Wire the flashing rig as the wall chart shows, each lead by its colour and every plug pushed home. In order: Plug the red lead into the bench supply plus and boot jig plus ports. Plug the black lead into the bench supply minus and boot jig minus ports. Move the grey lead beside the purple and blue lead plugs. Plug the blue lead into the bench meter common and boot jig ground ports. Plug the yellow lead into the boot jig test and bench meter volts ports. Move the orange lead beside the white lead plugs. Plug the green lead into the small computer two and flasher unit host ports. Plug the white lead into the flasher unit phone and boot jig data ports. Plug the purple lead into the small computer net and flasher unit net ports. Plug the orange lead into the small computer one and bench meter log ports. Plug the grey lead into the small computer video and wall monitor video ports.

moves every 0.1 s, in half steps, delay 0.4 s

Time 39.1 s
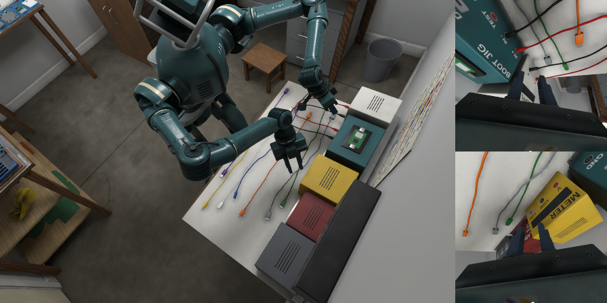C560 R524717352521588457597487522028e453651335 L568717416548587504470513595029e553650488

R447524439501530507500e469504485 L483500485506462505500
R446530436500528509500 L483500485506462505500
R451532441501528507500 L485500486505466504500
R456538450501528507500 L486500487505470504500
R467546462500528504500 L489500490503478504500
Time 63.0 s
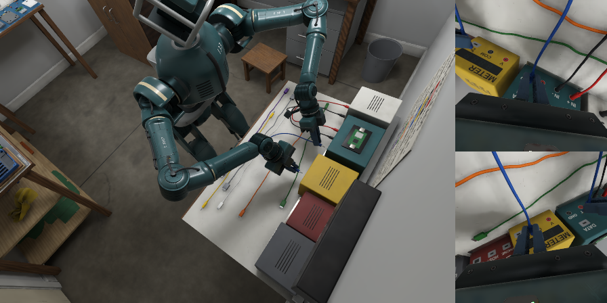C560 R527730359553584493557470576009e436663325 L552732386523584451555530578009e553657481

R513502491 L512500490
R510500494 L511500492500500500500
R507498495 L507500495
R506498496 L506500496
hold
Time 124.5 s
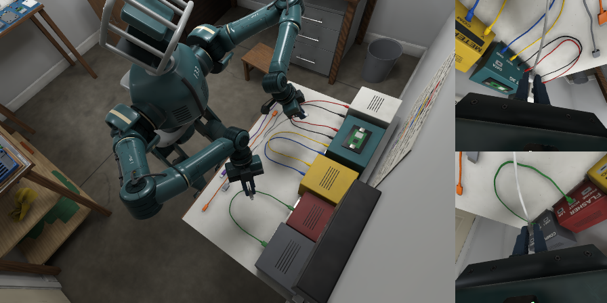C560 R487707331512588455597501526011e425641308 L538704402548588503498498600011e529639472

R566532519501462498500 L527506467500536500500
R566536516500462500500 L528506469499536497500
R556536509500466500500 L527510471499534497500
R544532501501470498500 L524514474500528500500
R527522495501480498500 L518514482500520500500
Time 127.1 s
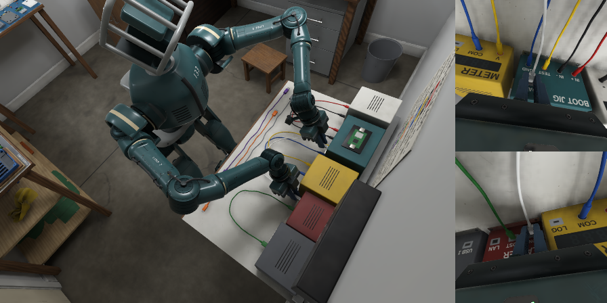C560 R524736335536589472560501580011e443662316 L556725382539588474559497581011e533654468

hold
R511500492 L510498494
R514500489 L513498491
R514500489 L514498489
R513500491
R507500495 L507498495
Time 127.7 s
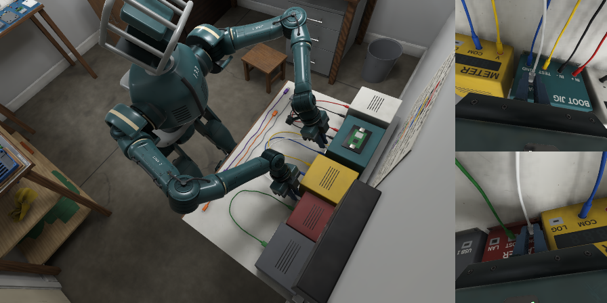C560 R525736335536589472560501580011e443662316 L556725382539589474559498581011e533654468

R503500499 L501498498
R499500502 L497498501
R496500503 L494498504
hold
R495498502
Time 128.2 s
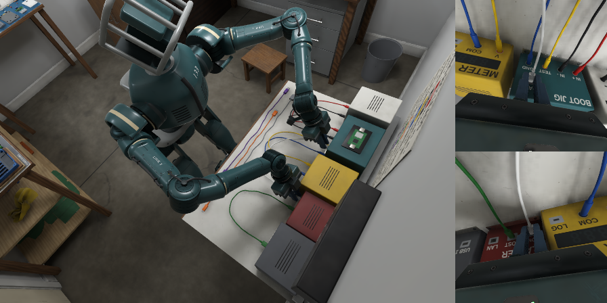C560 R525736334536589472560501580011e443662316 L557725382539589474559498581011e533654467

hold
hold
R499498502500500500500 L499498502500500500500
hold
hold
hold
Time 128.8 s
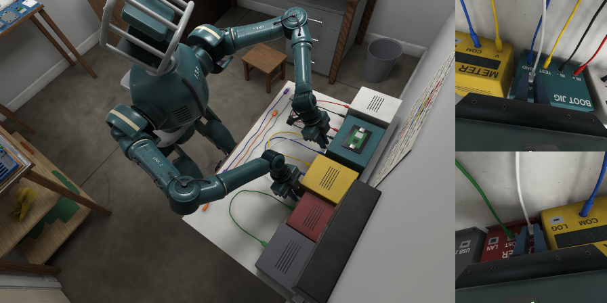C560 R525736334538588471560500580011e443662316 L557725382540588474559498581011e533654468

R500500500 L500500500
hold
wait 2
R500500500500500500515 L500500500500500500515
R500500500500500500508 L500500500500500500508
hold
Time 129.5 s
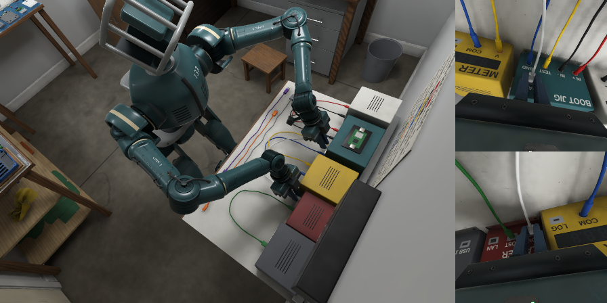C560 R525736334538588471560500580011e443662316 L557725382540588473559498581011e533654468

hold
hold
hold
hold
hold
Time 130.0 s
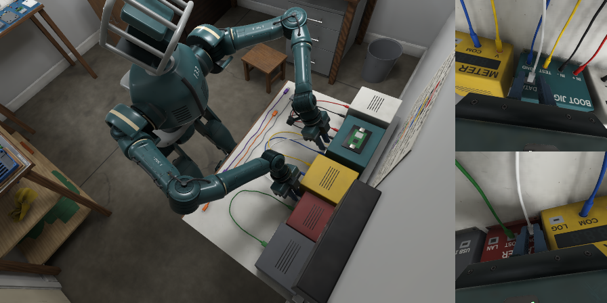C560 R525736334538588471560501580011e443662316 L557725382540588474559498581026e533654468

R499498502 L499498502
R496490503 L494490504
R490478506 L489478508
R484460510500502500500 L484462515500498500500
R477446516502506501500 L482454524502494501500
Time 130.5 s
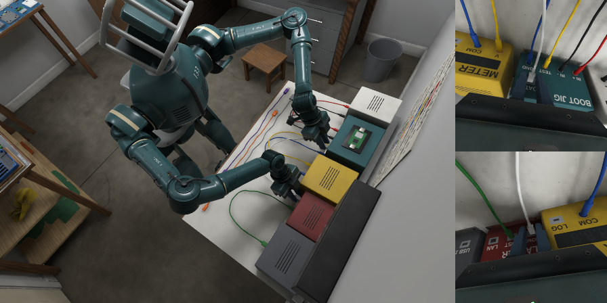C560 R525736334538588471560501580019e443662316 L557725382540588474559498581019e533654468

R463442522501516503500 L478460541500484500500
R450446525499524502500 L477480558500476500500
R442456528500532500500 L479498572499468502500
R439468526500538500503 L480508577499464502503
R438480528500540500500 L480510582502462501500
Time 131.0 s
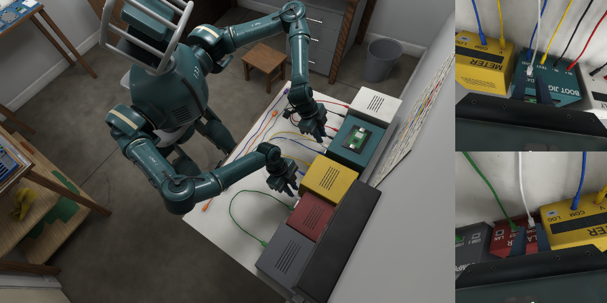C560 R521727337536588471563500578019e441658315 L553717386540588475556498583019e533651472

R438488528500538500500 L480506582502462501500
R438496528501538503500 L481504580500460500500e488496543
R438498528501538503500 L481502580500460500500e487502540
R438500528500538500500 L480500582500462500500e484506546
R437502529500540500500 L480502582499462502500
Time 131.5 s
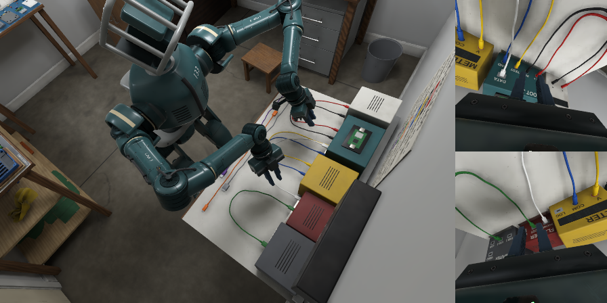C560 R505717344526588461584500555022e440650315 L547717406546588488528498596022e531651484

R438504528499540502500 L480502579500462500500
R438506528499538502500 L481506580502462501500
R438512528500538500500 L481512580502462501500
R438518528500538500500e513492515 L484518579500462500500
R438524528502538501500e513482520 L485524577500462500500
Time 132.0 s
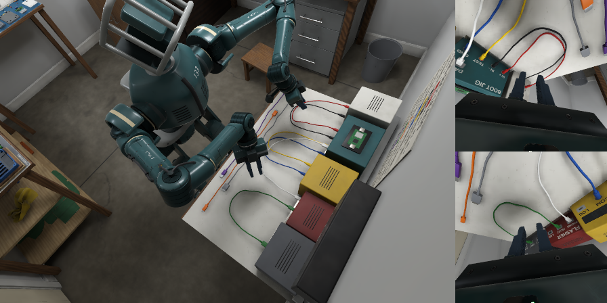C560 R488717352510588454598500522022e442649317 L541717427547588504492500600022e526652497

R438526528502538501500 L485528577499460502500
R438528528500540500500 L488530576500460500500
R438530528499540502500 L489532573500462500500
R443532526499538502500 L489536568500462500500
R451534523502536501500 L486540560500464500500
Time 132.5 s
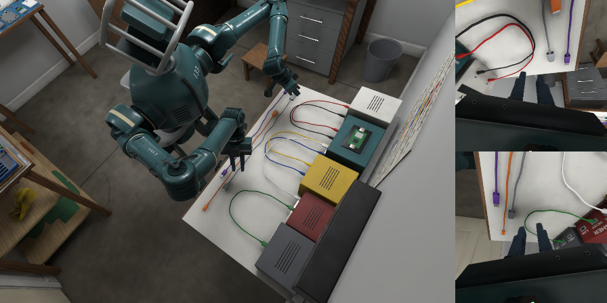C560 R472721359494588454599500487022e445648321 L536721449542588520458500591022e520658510

R466542515502534501500 L484546548500468500500
R480546508500528500500 L484548532500472500500
R492540503500520500500 L487540518500478500500
R499526502500512500500 L492526507500488500500
R500512500500506500500 L495512502500494500500
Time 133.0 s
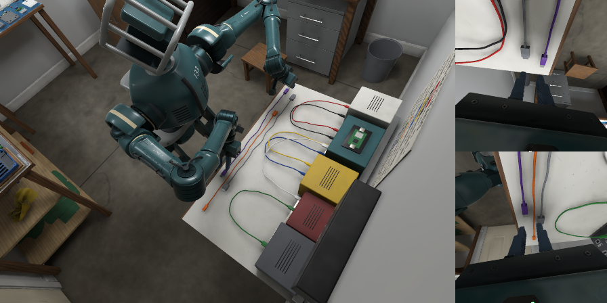C560 R457730366478588458589500454022e448654322 L533731467533588533429500571022e511664521

hold
hold
R502500501 L500500500
R504508502 L498508499499504502500
R505516504500502500500 L495518497499506502500
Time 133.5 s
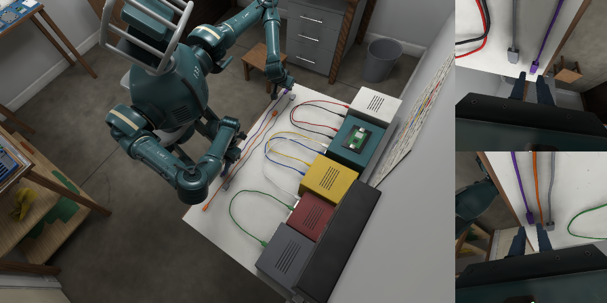C560 R455737367473588461581500442022e449661322 L530738470528588538420500560022e511666521

R505522504 L494526499
R505526504500502500500 L496528498500504500500
R504524502 L498524499
R502516501 L498516499
R500508500 L498508499
hold
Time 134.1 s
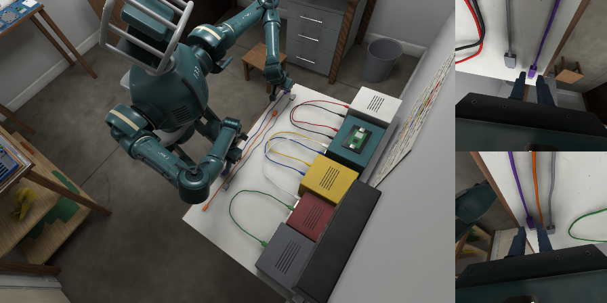C560 R456740367472588462581500441022e450663323 L529742470529588537421500562022e512666520

hold
R500502500502500501478 L500502500500500500478
hold
hold
R497502501500500500500
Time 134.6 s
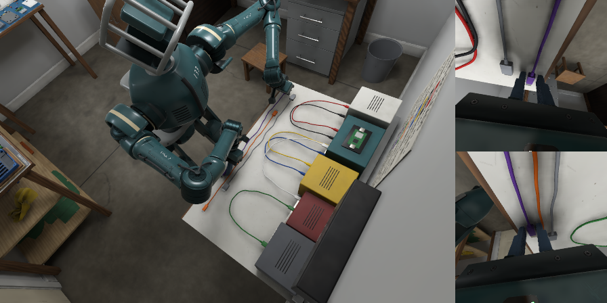C560 R457744368472588462581500441022e450665324 L529745470529588537422500563022e513667519

hold
hold
hold
R499492502 L503494499
R500482500 L502482496
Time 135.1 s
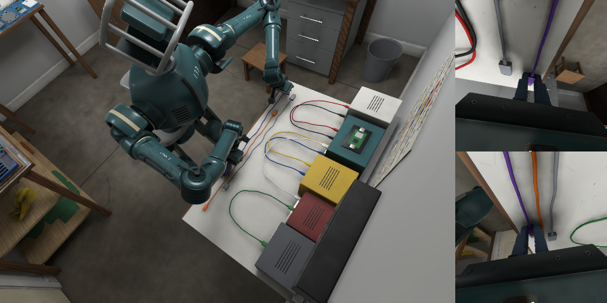C560 R457744368472588462581500441013e450665324 L528745470529588537422499563013e513667519

R504462497500496500500 L501462489500504500500
R506446492500492500500 L501446476500508500500
R512436484500486500500 L501436456500514500500
R517434475500480500500 L501432438500518500500
R519432469500476500500 L502428428502522501500
R521432466500474500500e473448487 L502428423502526501500
